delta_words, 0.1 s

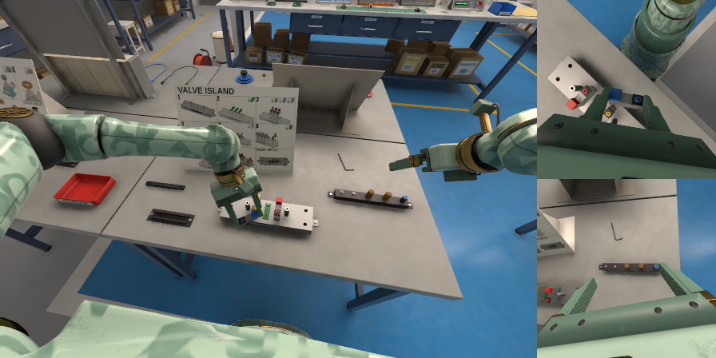R 360 359 325, -4 83 55, 100 1 6, 110. L -54 480 254, 24 92 -32, -92 11 -37, 55. Base. Camera 600, 0 78 62, 100 0 0

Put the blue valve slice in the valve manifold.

R right 0 L right 16 up 1 away 18 tipnear 6 ccw 19 tipright 2 close 10 B500500500
